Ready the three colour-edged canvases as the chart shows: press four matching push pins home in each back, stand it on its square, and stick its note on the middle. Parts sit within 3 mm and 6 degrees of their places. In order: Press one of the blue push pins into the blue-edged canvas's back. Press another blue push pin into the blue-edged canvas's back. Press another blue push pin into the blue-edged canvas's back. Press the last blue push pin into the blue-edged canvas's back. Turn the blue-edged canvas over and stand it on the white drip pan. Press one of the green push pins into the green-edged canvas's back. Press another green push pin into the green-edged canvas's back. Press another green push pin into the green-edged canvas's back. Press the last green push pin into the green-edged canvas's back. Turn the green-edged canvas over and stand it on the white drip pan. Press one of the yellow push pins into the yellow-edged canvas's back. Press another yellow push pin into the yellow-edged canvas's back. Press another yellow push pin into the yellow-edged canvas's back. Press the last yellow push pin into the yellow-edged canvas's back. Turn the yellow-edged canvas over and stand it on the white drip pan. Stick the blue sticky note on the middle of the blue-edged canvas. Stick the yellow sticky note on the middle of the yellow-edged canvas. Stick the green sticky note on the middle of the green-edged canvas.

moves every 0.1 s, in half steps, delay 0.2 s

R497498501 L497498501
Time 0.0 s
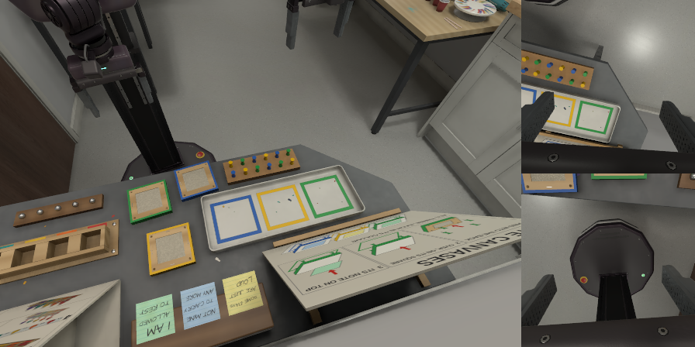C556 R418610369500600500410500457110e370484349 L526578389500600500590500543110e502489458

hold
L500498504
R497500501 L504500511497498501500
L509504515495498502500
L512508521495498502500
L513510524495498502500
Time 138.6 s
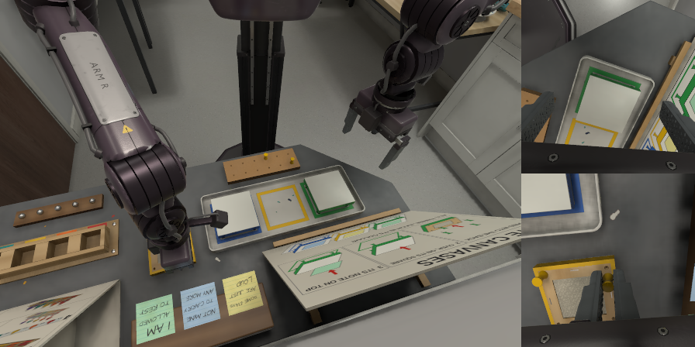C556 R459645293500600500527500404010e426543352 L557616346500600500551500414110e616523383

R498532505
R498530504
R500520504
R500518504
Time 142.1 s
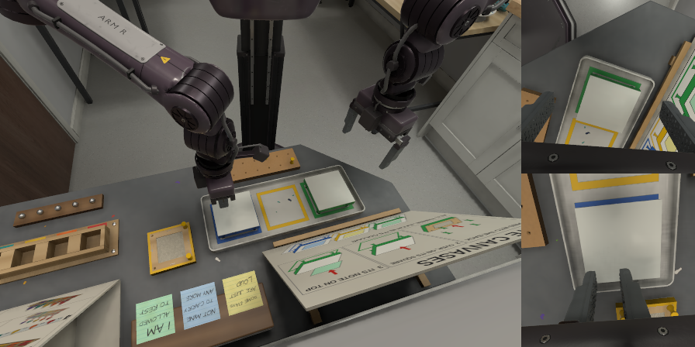C556 R478636325500600500526500403023e416538354 L557616346500600500551500414110e616523383

R549504586
R551508587
R548510588e547498488
R545516584e553498489
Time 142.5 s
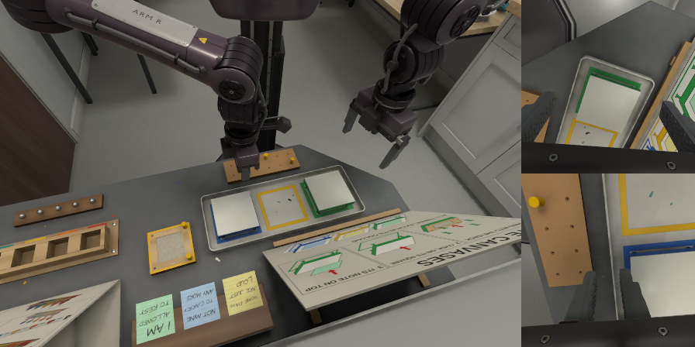C556 R490637343500600500526500403023e421541353 L557616346500600500551500414110e616523383

R544524577e553518494
R535528564e543528498
R522526543
R511518525
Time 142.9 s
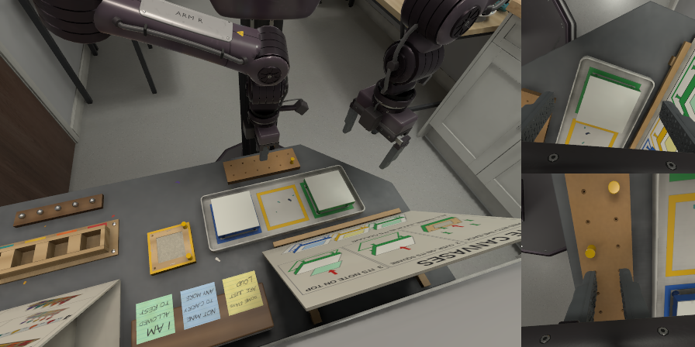C556 R500641361500600500526500404023e432543350 L558616346500600500551500414110e616523383

R502506510
hold
hold
hold
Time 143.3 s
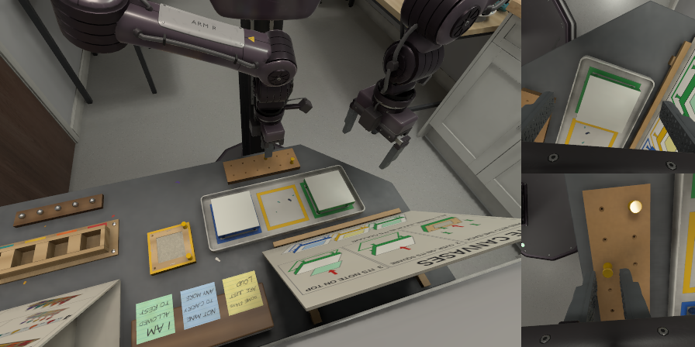C556 R503644365500600500526500403023e437546351 L557616346500600500551500414110e616523383

hold
hold
R497500501
hold
R497500501
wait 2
R497516503
R497534503
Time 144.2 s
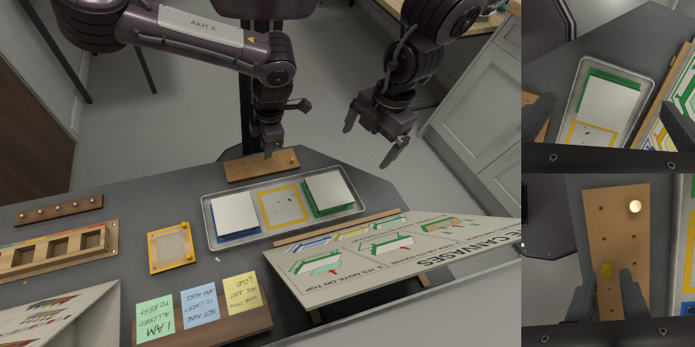C556 R503644365500600500526500404023e437547351 L557616346500600500551500414110e616523383

R499534502
R499526502
R497514501
hold
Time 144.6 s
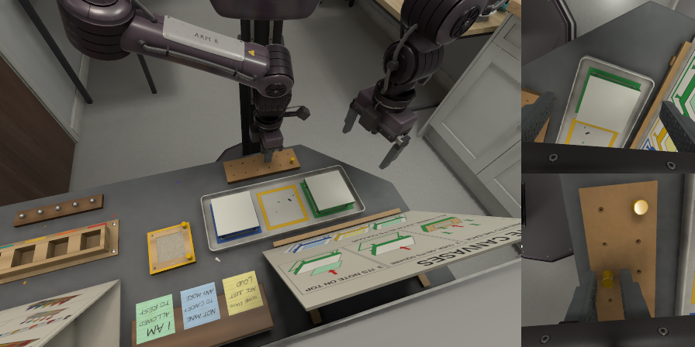C556 R503651365500600500526500404023e438550351 L557616346500600500551500414110e616523383

hold
R499498502499500497477
hold
R497498501500500500500
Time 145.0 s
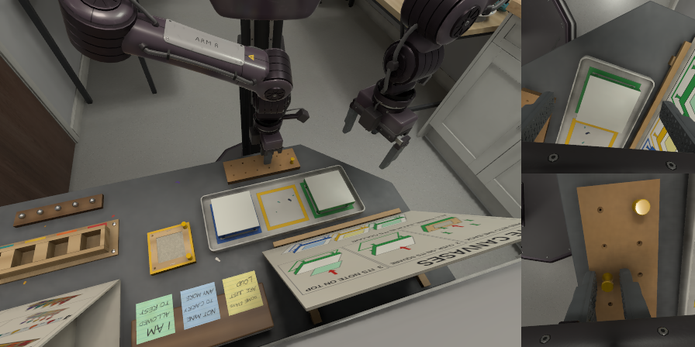C556 R503652365500600500526500404023e438551351 L557616346500600500551500414110e616523383

hold
R499500502
hold
hold
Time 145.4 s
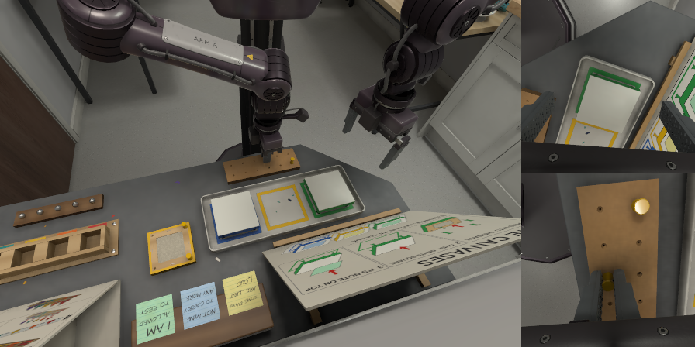C556 R503652365500600500526500404011e437551351 L557616346500600500551500414110e616523383

hold
R498496504
R498482504
R499466502
R497462501
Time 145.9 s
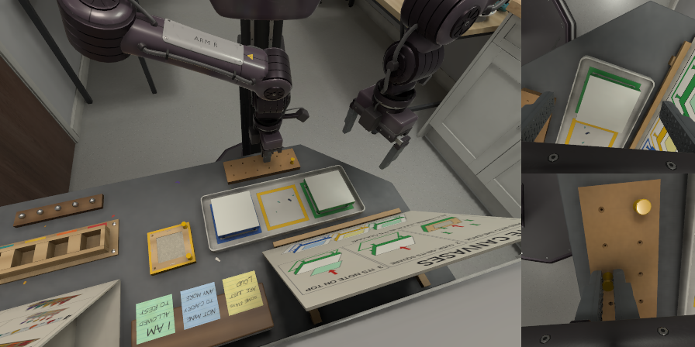C556 R503651365500600500526500404010e437551351 L557616346500600500551500414110e616523383

R497468501
R497482501
hold
hold
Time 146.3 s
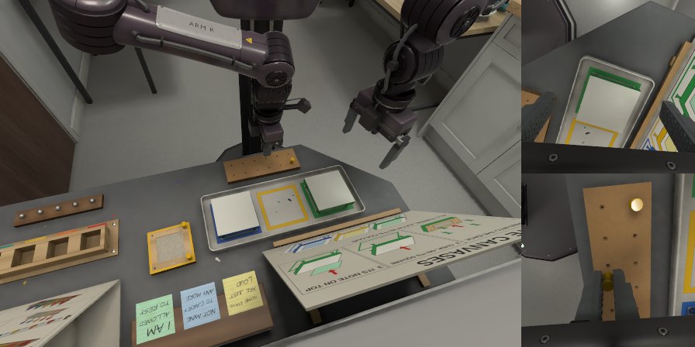C556 R503644365500600500526500404010e436547351 L557616346500600500551500414110e616523383

hold
R482484487
R461468469e454466499
R441466451
R426474440
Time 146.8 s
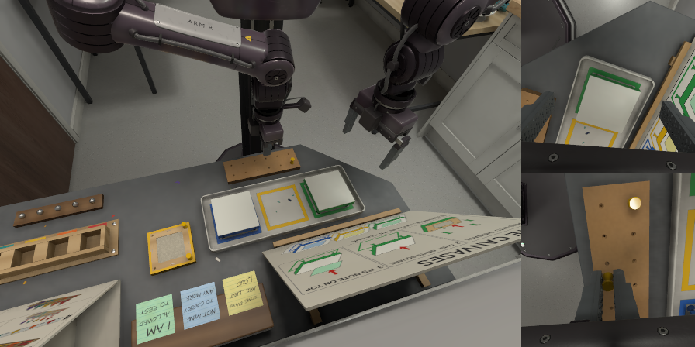C556 R501643364500600500526500404010e434546351 L558616346500600500551500414110e616523383

R421480433
R421486431
R421490431
R421494431
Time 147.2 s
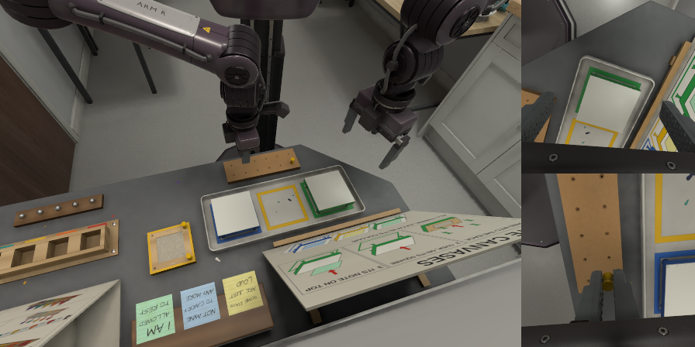C556 R486637351501600500526500404010e418538353 L557616346500600500551500414110e616523383

R421498433e455482521
R419502432e466484517
R420504430
R421508431
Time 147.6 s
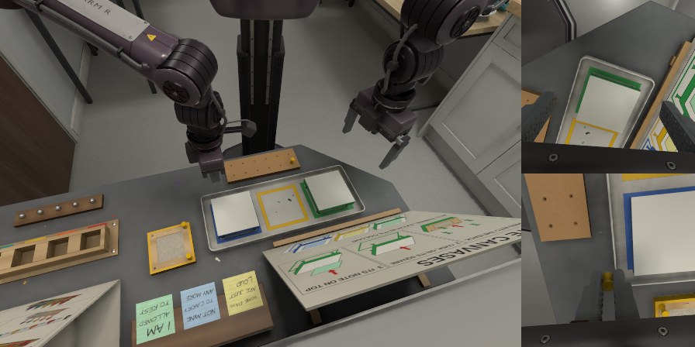C556 R469636335500600500526500404010e406534359 L557616346500600500551500414110e616523383

R421512431
R422516434
R426524436
R434530443
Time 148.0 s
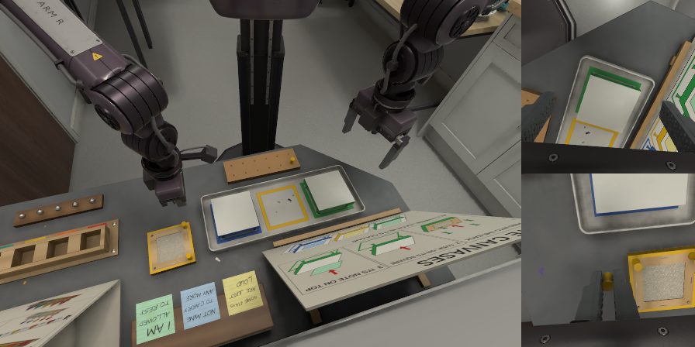C556 R451638320500600500526500404010e400534362 L557616346500600500551500414110e616523383

R450528460
R469524472
R487514490
hold
